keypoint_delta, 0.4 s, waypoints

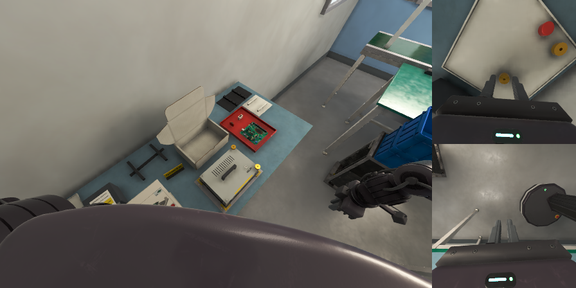R 439 610 115, -1 100 0, -63 -1 -77, 12. L -632 712 73, 0 100 0, -98 0 19, 36. Base. Head 10 58. Camera 743, 0 85 53, 100 0 0

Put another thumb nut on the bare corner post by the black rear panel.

R500500500 L500509500499500500499500500 B500500500 E500500
